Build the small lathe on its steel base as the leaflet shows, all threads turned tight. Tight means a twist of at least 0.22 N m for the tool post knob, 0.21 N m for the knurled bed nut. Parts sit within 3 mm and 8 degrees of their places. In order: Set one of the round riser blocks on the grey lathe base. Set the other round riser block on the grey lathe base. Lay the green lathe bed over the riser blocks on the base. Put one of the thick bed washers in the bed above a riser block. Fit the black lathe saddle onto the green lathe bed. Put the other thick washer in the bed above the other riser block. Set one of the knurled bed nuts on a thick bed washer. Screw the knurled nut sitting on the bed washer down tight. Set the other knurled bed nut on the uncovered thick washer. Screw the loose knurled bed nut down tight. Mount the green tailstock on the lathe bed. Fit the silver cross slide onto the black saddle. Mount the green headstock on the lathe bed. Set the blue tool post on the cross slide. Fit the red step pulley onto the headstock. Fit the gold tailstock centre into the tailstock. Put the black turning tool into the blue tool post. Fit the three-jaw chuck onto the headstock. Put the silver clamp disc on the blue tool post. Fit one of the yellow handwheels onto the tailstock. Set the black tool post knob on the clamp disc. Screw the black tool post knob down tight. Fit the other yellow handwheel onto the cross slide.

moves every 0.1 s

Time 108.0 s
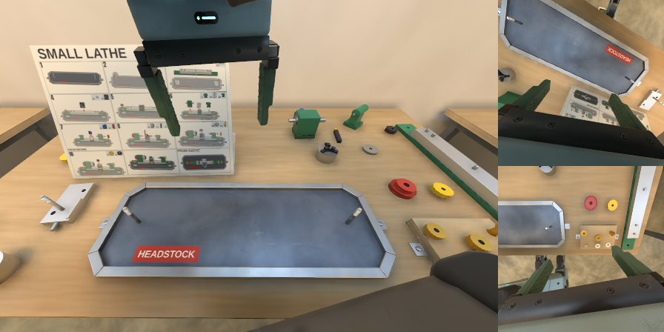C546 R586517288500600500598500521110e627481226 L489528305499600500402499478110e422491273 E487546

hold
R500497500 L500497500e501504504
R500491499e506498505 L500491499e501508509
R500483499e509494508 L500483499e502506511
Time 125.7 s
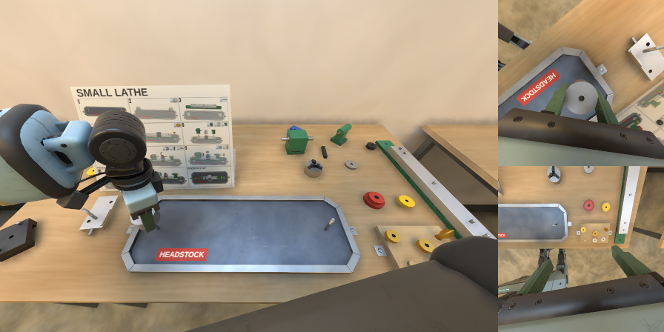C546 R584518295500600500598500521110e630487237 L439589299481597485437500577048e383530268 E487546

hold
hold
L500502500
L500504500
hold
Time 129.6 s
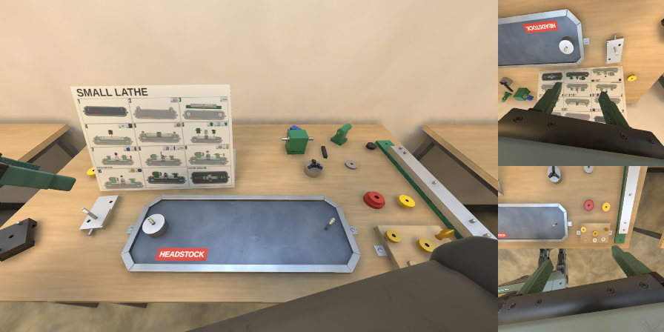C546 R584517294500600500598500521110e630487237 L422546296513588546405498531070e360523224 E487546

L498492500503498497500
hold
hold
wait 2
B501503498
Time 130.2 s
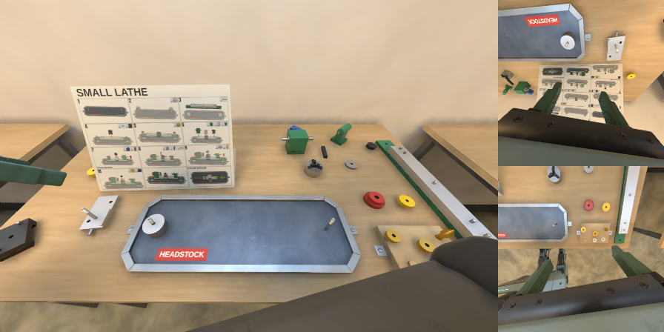C546 R584517294500600500598500521110e630487237 L421543296515586548404500529070e359524222 E487546

B502506495
B502510492
L498501500 B503513490
B504516488
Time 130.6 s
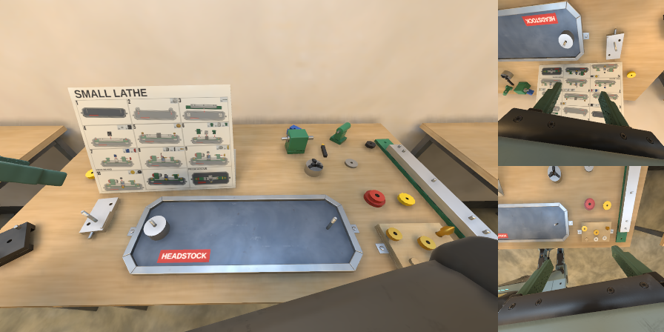C546 R584518294500600500598500521110e630487237 L421544296515586548404500529070e359524222 E487546

B505519486
B505522483
B506525481
B507527479
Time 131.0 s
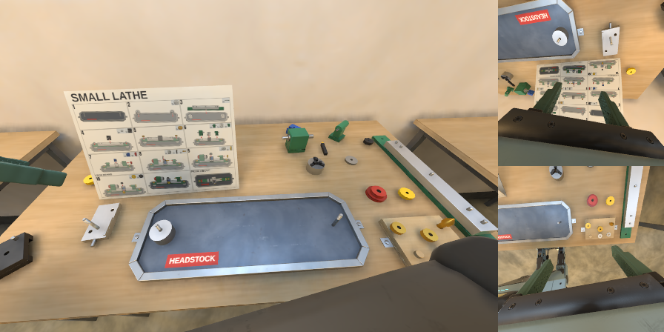C546 R584518294500600500598500521110e630487237 L421544296515586548404500529070e359524222 E487546

B507529478
B508532476
B509534475
B509535473
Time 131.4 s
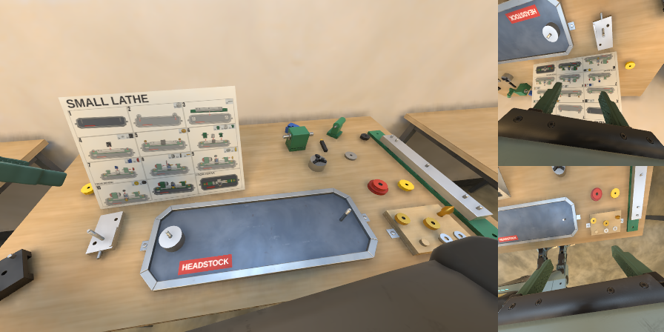C546 R584518294500600500598500521110e630487237 L421544296515586548404500529070e359524222 E487546

B509536472
B510538471
B510539471
B510539470
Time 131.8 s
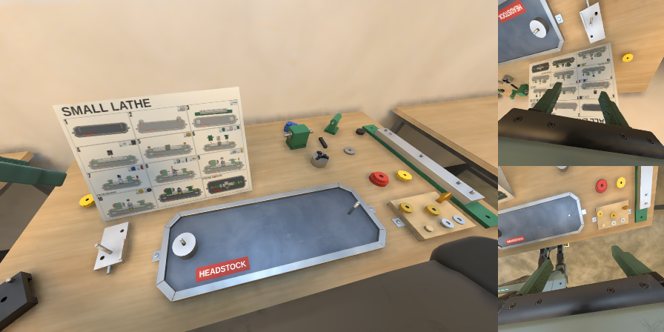C546 R584518294500600500598500521110e630487237 L421544296515586548404500529070e359524222 E487546

B510539470
B510539470
B510540470
B510539470
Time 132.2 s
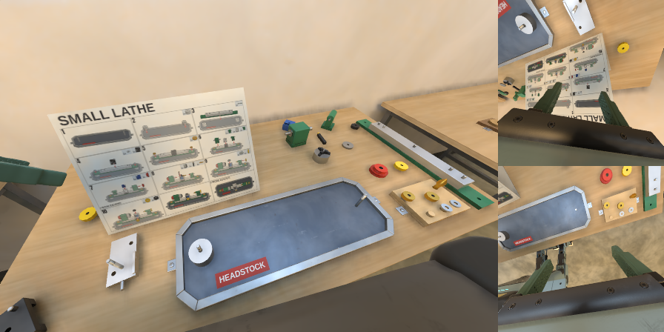C546 R584518294500600500598500521110e630487237 L421544296515586548404500529070e359524222 E487546

B510538470
B510537471
B509536473
B509534474
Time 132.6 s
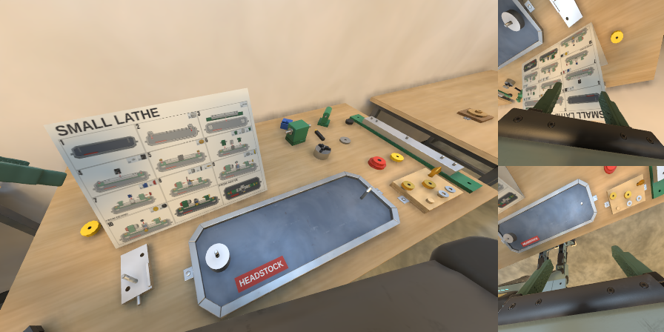C546 R584518294500600500598500521110e630487237 L421544296515586548404500529070e359524222 E487546

B508532475
B508531477
B507529479
B506526480
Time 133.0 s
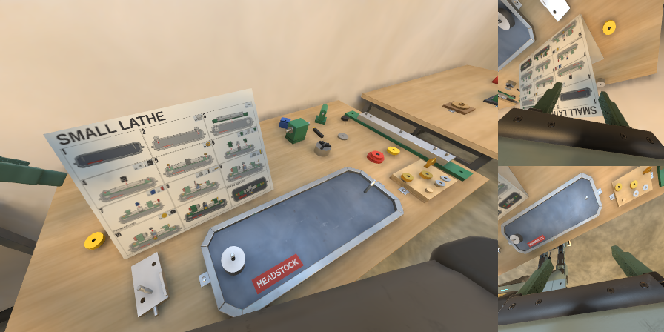C546 R584517294500600500598500521110e630487237 L421544296515586548404500529070e359524222 E487546

B506523482
B505520485
B504517487
B503514489
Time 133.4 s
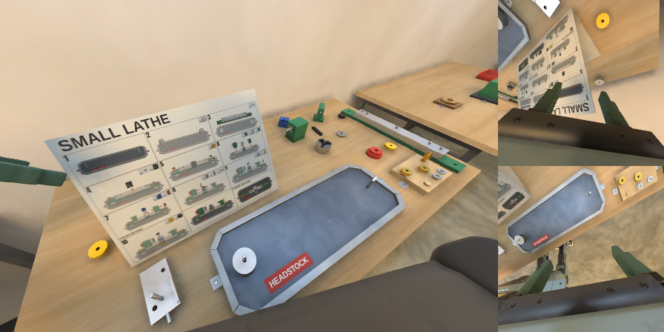C546 R584517294500600500598500521110e630487237 L421544296515586548404500529070e359524222 E487546

B503511492
B502508494
hold
hold
